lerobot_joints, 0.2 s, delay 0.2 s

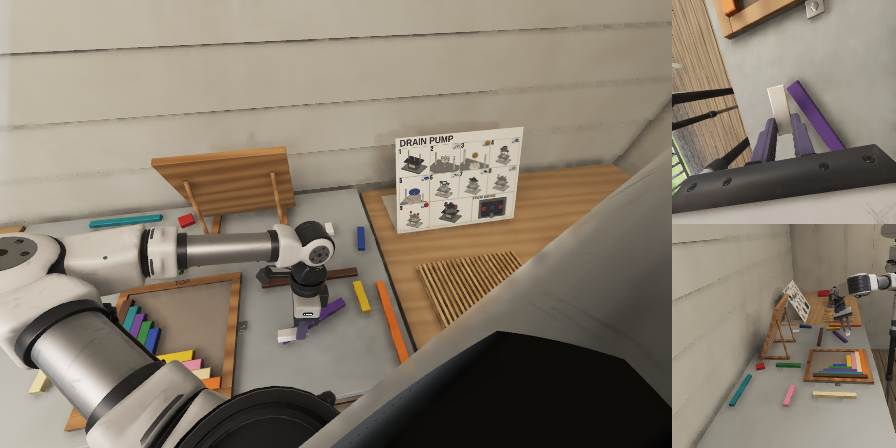R joints -32 100 106 136 82 87 14, 476 -114 71, -16 30 -94, 88 -39 -28, 21. Torso joints 666. Base. Camera 235 -47 658, 57 -38 -73, -56 -83 0
{"j1.pos": -31.9, "j2.pos": 99.6, "j3.pos": 106.4, "j4.pos": 136.4, "j5.pos": 82.0, "j6.pos": 86.8, "j7.pos": 14.4, "grip.pos": 19, "t1.pos": 666.2, "forward.pos": 0.0, "left.pos": 0.0, "turn_left.pos": 0.0}

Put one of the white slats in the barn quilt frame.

{"j1.pos": -32.0, "j2.pos": 99.6, "j3.pos": 106.4, "j4.pos": 136.4, "j5.pos": 82.0, "j6.pos": 86.8, "j7.pos": 14.5, "grip.pos": 11, "t1.pos": 666.2, "forward.pos": 26.3, "left.pos": 43.2, "turn_left.pos": 0.0}
